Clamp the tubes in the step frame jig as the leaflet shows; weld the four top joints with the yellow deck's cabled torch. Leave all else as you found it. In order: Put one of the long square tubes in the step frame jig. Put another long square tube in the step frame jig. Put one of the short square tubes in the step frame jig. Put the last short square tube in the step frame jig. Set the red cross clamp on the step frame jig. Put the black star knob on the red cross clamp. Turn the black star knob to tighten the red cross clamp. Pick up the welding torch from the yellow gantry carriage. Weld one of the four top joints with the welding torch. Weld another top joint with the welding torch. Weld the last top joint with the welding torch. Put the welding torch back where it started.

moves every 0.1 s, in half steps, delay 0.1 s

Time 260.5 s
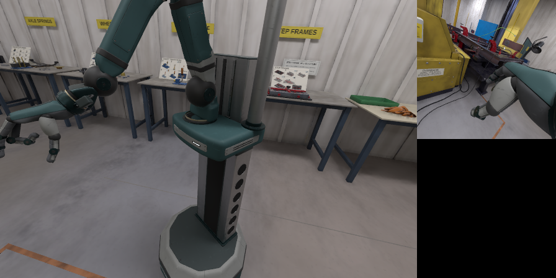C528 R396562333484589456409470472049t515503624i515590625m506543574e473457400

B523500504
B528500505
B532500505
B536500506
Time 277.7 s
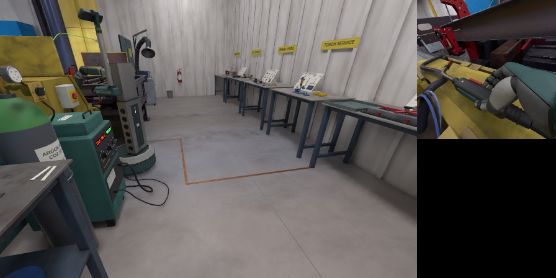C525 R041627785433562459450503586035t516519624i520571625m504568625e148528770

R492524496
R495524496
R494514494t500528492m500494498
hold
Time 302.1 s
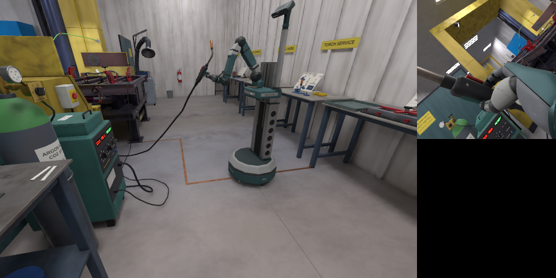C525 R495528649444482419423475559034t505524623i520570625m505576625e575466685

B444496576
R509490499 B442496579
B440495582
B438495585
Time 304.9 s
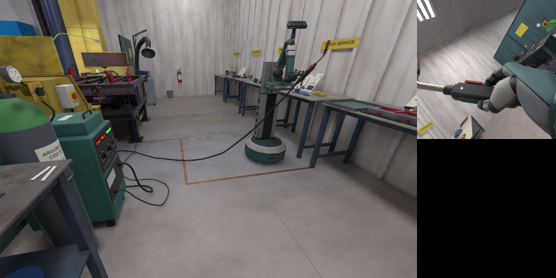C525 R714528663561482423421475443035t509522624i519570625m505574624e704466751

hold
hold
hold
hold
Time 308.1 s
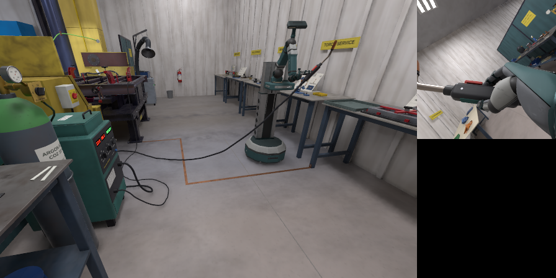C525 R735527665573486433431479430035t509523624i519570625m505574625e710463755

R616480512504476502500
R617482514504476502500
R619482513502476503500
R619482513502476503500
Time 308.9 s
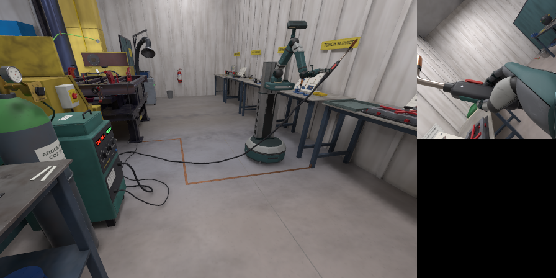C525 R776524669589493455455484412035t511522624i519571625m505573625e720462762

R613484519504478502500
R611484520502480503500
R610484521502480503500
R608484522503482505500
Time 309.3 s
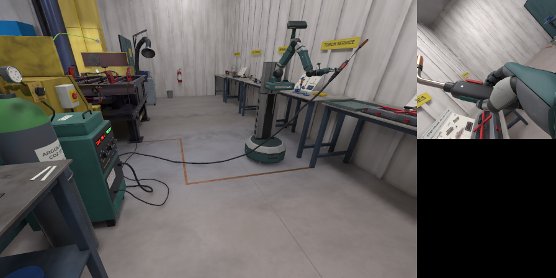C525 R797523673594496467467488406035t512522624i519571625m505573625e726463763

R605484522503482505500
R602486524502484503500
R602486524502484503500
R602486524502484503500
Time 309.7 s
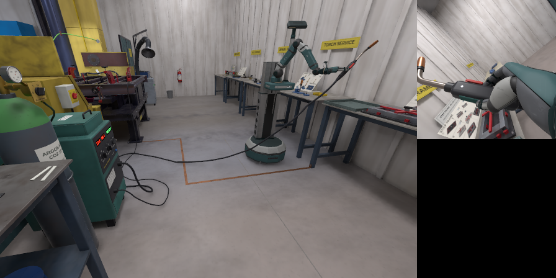C525 R819521677598501480480492402035t512522624i518571625m505573625e731464763

R601486527502484503500
R601486527502484503500
R601484527502484503500
R601486527502486503500
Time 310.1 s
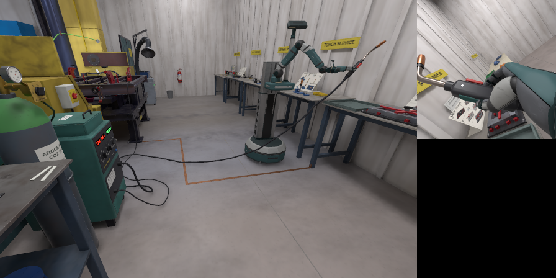C525 R839520682599505490490496401035t513522624i518571625m505573625e738467763

R600488528502486503500
R597490527502486506500
R586504525502488511500
R566522521501490516500
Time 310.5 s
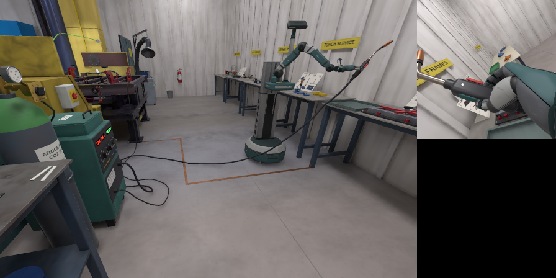C525 R857523686599512498498500400035t513522624i518571625m505573625e745472762

R520544508502496521500
R473552496499500520500
R443558490497504521500
R435556488496504519500
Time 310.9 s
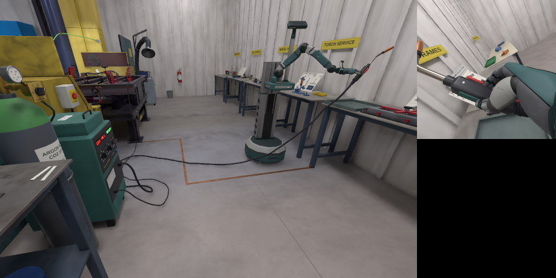C525 R853534685597526498497501400035t514522624i519571625m505573625e746473761

R436554487496504519500
R436556487498504518500
R433556486499504520500
R433556486500504519500
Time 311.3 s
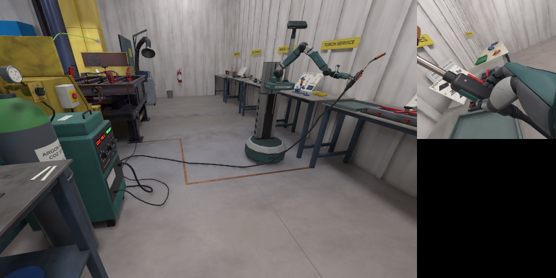C525 R839548682592539494493500400035t514522624i519571625m505573625e743472759

R432556485500504519500
R433558486500504519500
R441550486499504517500
R452536489500502514500
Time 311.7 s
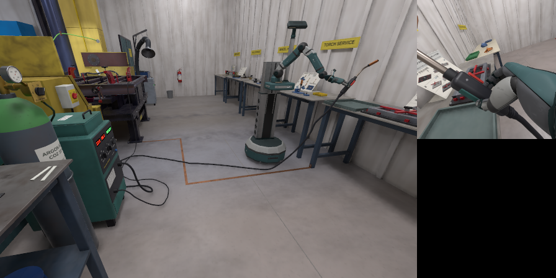C525 R827561679586550491490500400035t513522624i520571625m505573625e741473756

R470518494
hold
hold
hold
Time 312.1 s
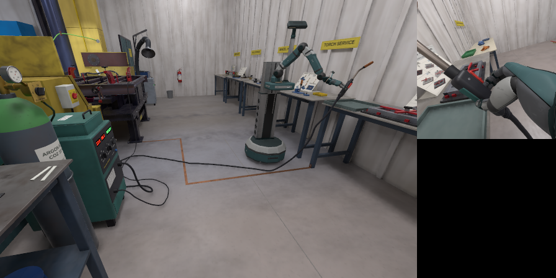C525 R824564678584553491489500401035t513522624i520571625m505573625e741473755

Rt505529490
hold
hold
hold
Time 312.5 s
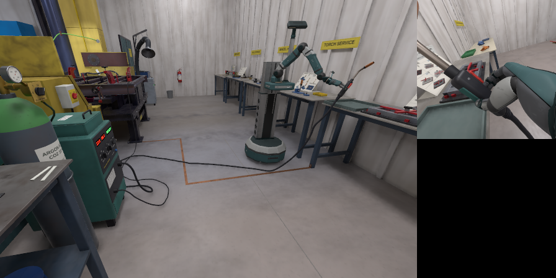C525 R823564678584553491489500401035t514522624i520571625m505573625e741473755

hold
hold
hold
hold
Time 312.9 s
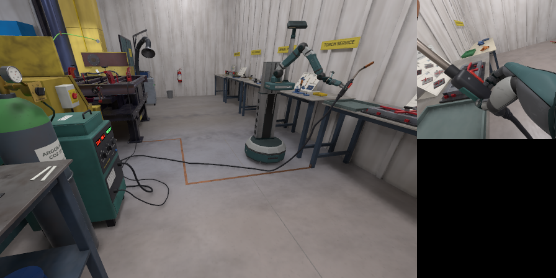C525 R823564677584553491489500401035t514522624i520571625m505573625e741473755

hold
hold
hold
hold
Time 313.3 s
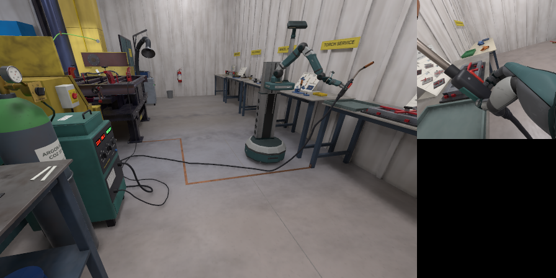C525 R823564677584553491489500401035t514522624i520571625m505573625e741473755

R509512503498498501500
R523534506499494503500
R533554507501492504500
R538558506500492507500
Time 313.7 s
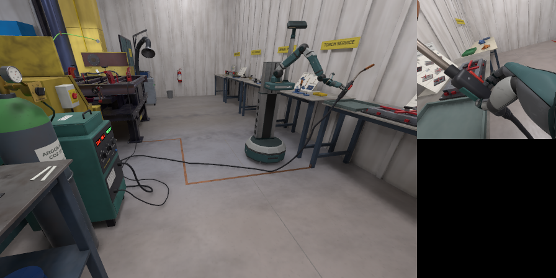C525 R828573678583555494492501400035t514522624i520571625m505573625e745478752

R537560509498492508500
R535556510497492507500
R530548509499492506500
R526534507499494506500
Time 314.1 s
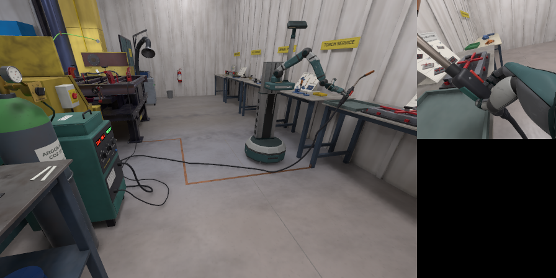C525 R835585680581559498497500400035t514522624i520571625m505573625e752487748

R523526506499494506500
R525520505498492508500
R525514505499490517500
R528510506502486525500
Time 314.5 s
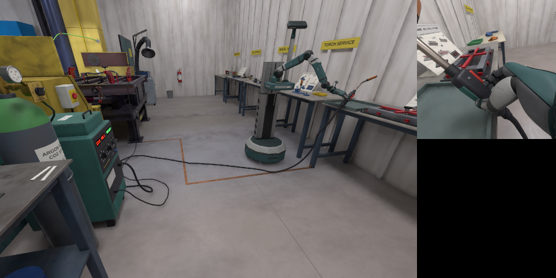C525 R841590681577564502503500400035t515523624i520571625m505573625e756491747

R528510506501484531500
R529512505503480534500
R529514505503480534500t503527492i500481495m500489497
R529518505505480533500
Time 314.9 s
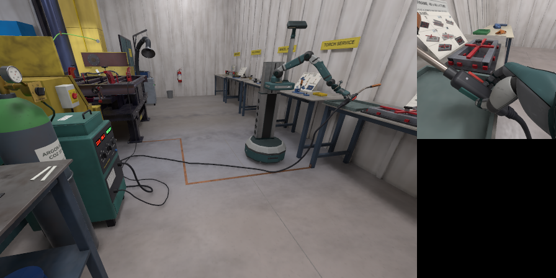C525 R846593682559580512514504401035t515523624i520571625m505573624e758494748

R529522505507480532500
R528524506507482529500t502530491m500492498
R523524509508486523500
R518522510507490517500
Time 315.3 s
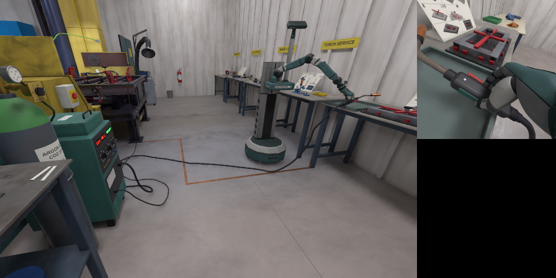C525 R849596682541589522524512404034t517521625i520570625m505571624e761501746

R513516508505494511500
hold
R507510510501498502500t499531490m500494499
hold
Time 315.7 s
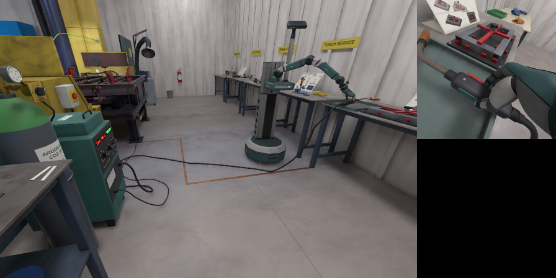C525 R850597682536590524526515405034t518521625i519570625m505570624e762503746

hold
Rt497531490
hold
hold
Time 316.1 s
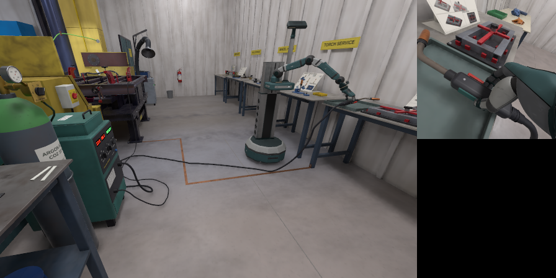C525 R850597682536590524526515405034t518521625i519570625m505571624e762503746

hold
Rt498511497i500499499m499493501
Rt499492500i499515501
Rt499489500i499515501
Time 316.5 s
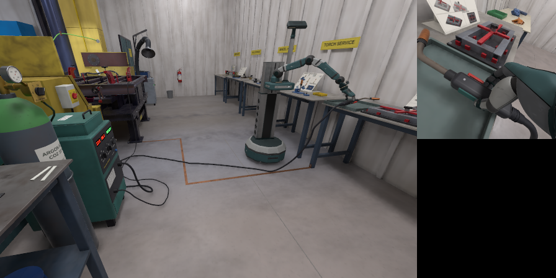C525 R850598682536590524526515405038t517518624i519572624m504570626e762503746

Rt499489500i500515501
R505512511t500496500i502515500m500494500
Rt501504500i502515498m499494500
R498510508t501507500i501515497
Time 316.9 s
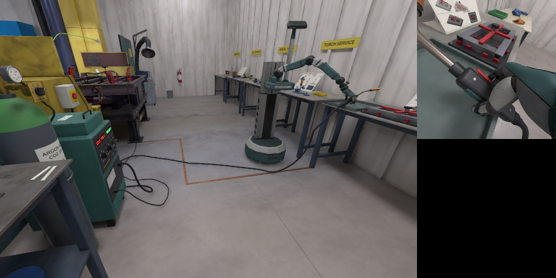C525 R851599683536590524527515405053t516511625i520594625m504564626e763504746

Rt500506500i502515496
Rt500505500i502515496
Rt499502500i503515495
Ri502514494
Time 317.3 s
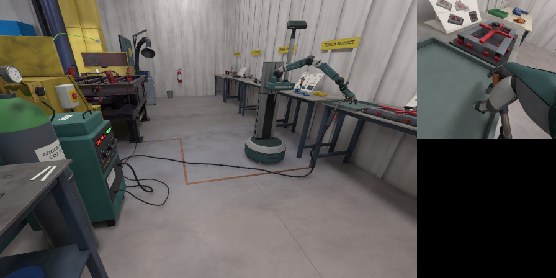C525 R852599684536590525527515405057t516517625i522616619m503562626e763504746

Ri502514493
Ri502513492
Ri502510493
hold
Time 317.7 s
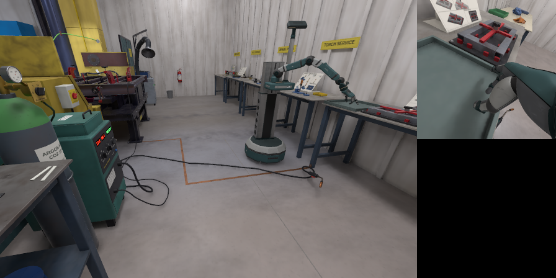C525 R851599683536590525527515405065t516517625i525631610m503562626e763504746

R497502499i501505496
Ri500504496
hold
Ri500503498
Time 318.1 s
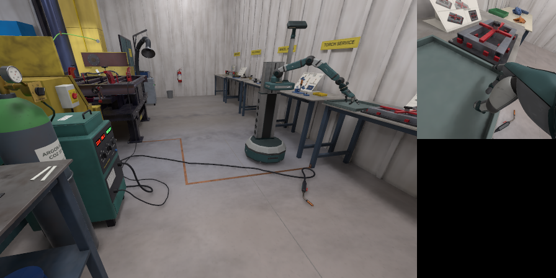C525 R851600683536590525527515405066t516517625i525633608m503562626e763504746

Ri500504497
R494488499t499492500i496454518m501522499
R489468498500502500500i496450520
R475444495i498463511m501517499
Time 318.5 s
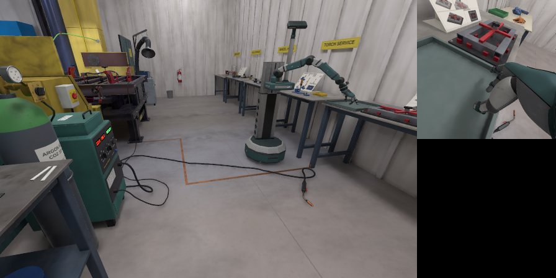C525 R849595683536590524526515405061t515511625i521592625m504581625e762501746

R458422491499504503500i499486501
R436424487498502504500i500495500
R414442482494496509500
R400466480493492514500
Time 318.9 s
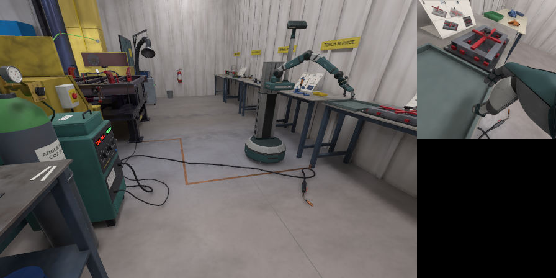C525 R837583680534592522525514404060t515509625i521585625m504584625e754488748

R394484477494492516500
R391496473494490516500
R390502475492490517500
R390504475495490518500
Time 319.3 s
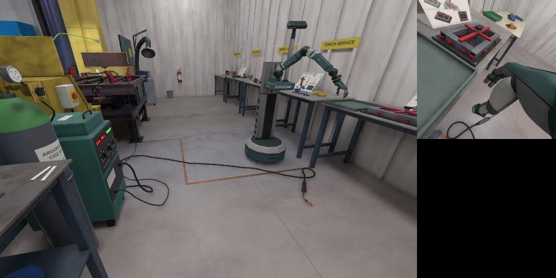C525 R815581675522596518530511405060t515509625i521585625m504584625e744480748

R390508475495492518500
R390516475495492518500
R390522475497492517500
R391528476497492517500
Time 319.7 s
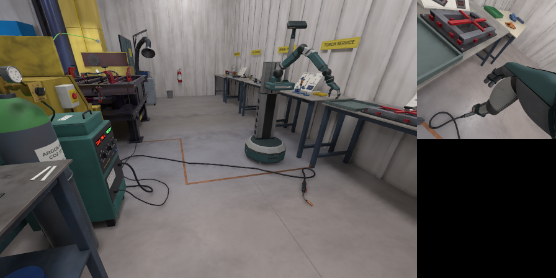C525 R792584670509598516534512407060t515509625i521585625m504584625e735476746

R392530475497492517500
R392532475499492517500
R392534475501494516500
R392534475501494516500
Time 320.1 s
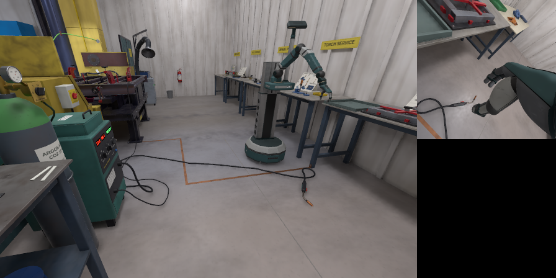C525 R770591665497599515538515409060t515509625i521585625m504584625e729477742

R391534476500492514500
R391534476500492514500
R394532477502494513500
R406528478502494513500
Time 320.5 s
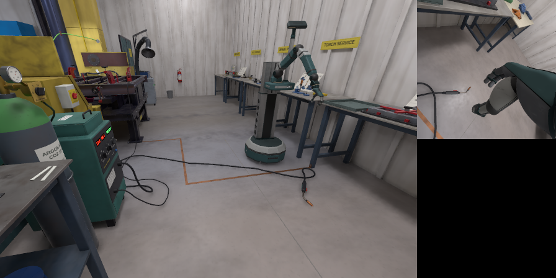C525 R748598660486598515540519411060t515509625i521585625m504584625e721479737

R426522482502496511500
R452514489502498506500
R478506495
hold
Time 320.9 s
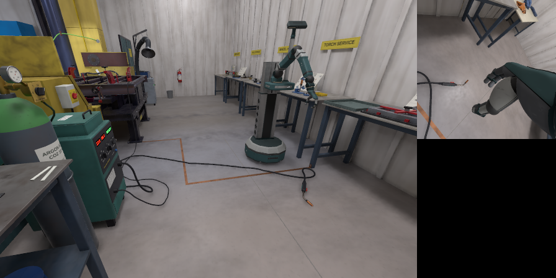C525 R737601658481597516541522412060t515509625i521585625m504584625e718481734

hold
B501500501
B510500507
B525500519
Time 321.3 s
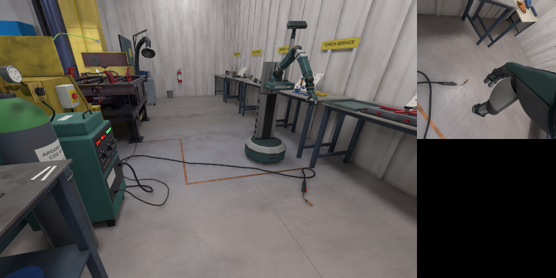C525 R739601656481597515542522412060t515509625i521585625m504584625e718481733

B540501531
R501504494500498500500 B549502538
R502500499 B550502538
B542501532
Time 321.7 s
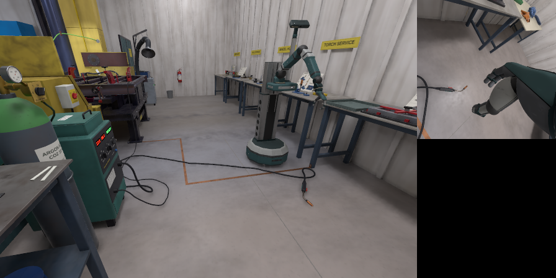C525 R756601643479597513551522417060t515509625i521585625m504584625e729481717

B528501521
R498498504
hold
R497498502
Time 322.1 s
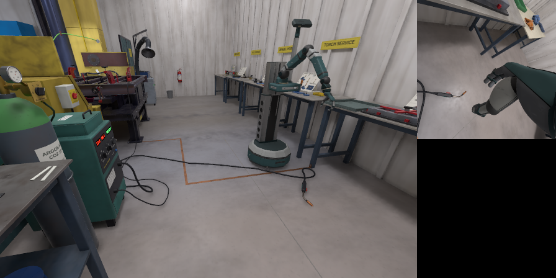C525 R763601638479597512554522419060t515509625i521585625m504584625e733481711

hold
R501502497
hold
R499498503500500500500
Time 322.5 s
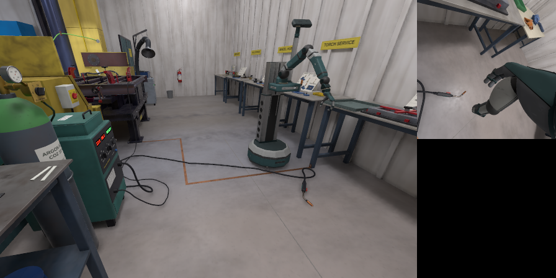C525 R762601638479597512554522418060t515509625i521585625m504584625e733481711

R500500500
hold
hold
hold
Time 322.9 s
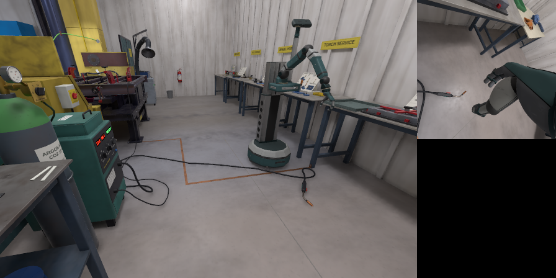C525 R763601638479597512554522419060t515509625i521585625m504584625e733481711

R500502500
R500508500e500508500
R500514500e500514500
R500520500e500522500
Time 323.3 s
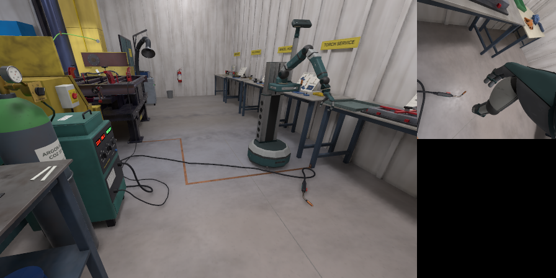C525 R763603638479597512554522419060t515509625i521585625m504584625e733483711

R500526500e500528500
R500534500e500534500
R500540500e500540500
R500546500e500544500
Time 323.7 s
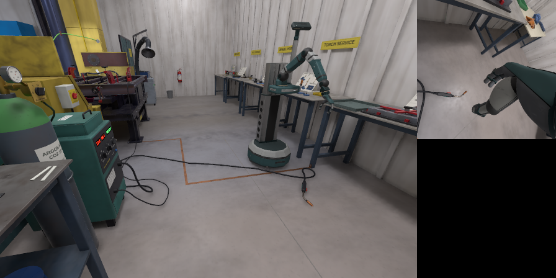C525 R763611638479597512554522419060t515509625i521585625m504584625e733489711

R500552500e501548497
R500550500e501548497
R500550500e501548497
R500546500e500544500
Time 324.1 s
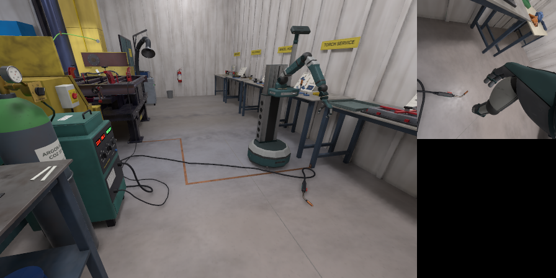C525 R763621638479597512554522419060t515509625i521585625m504584625e733500710

R500542500e500542500
R500540500e500542500
R498542501e500542500
R500540500e500542500
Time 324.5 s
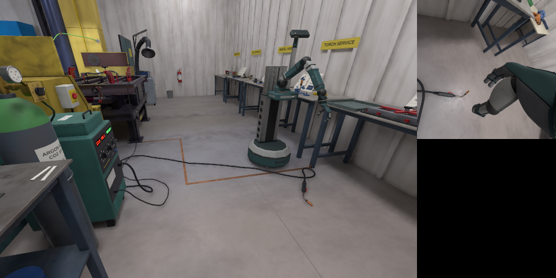C525 R763630638479597512554522419060t515509625i521585625m504584625e733508710

R500542500e500542500
R500542500e500542500
R500542500e500542500
R500538500e498540501
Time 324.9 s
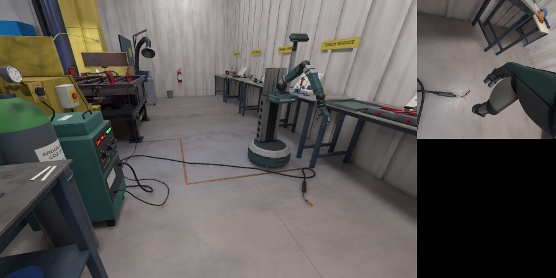C525 R763638638479597512554522419060t515509625i521585625m504584625e733517710

R500542500e500542500
R500544500e500542500
R500542500e500542500
R500540500e498542501
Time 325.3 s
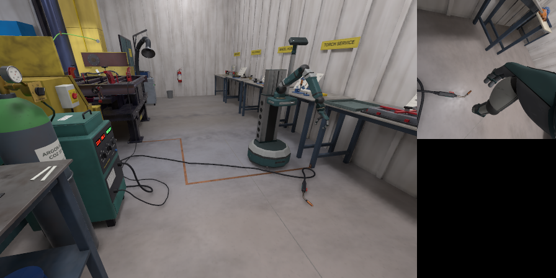C525 R763647638479597512554522419060t515509625i521585625m504584625e733526710

R498540501e498542501
R500546500e500544500
R500544500e500544500
R500542500e500544500
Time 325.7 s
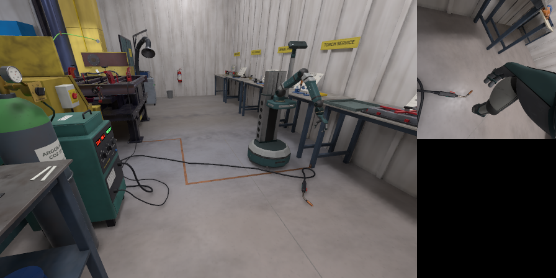C525 R763656638479597512554522419060t515509625i521585625m504584625e733535710

R500542500e500544500
R500544500e500544500
R500546500e500544500
R500542500e500542500
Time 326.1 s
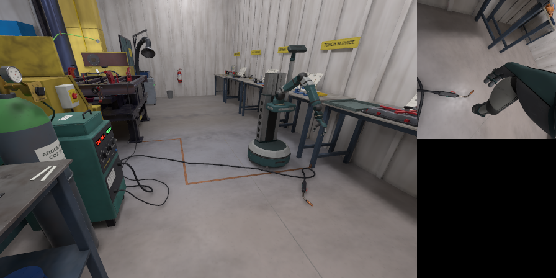C525 R763665638479597512554522419060t515509625i521585625m504584625e733544710

R500540500e500540500
R500540500e500540500
R500540500e500540500
R500542500e500542500
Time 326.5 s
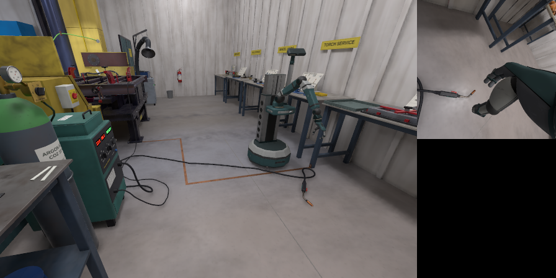C525 R763674638479597512554522419060t515509625i521585625m504584625e733553710

R500542500e500542500
R500540500e500542500
R500542500e500542500
R500540500e498542501
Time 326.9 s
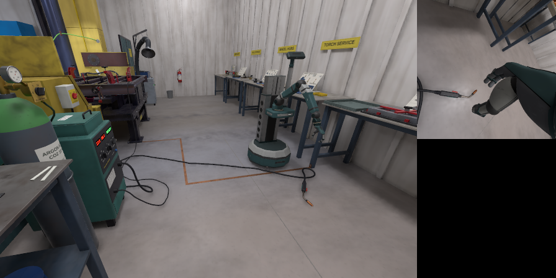C525 R763683638479597512554522419060t515509625i521585625m504584625e733562710

R500542500e498542501
R498542501e500542500
R498542501e500542500
R500542500e500542500
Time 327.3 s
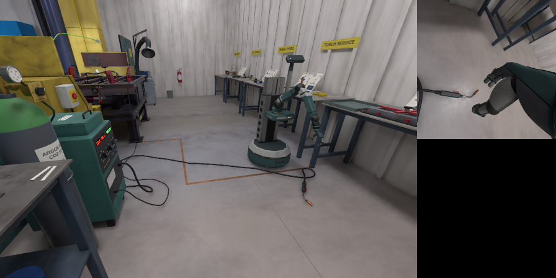C525 R762692638479597512554522419060t515509625i521585625m504584625e733570710

R500540500e500542500
R500536500e499540503
R500530500e499536506
R500522500e499528503
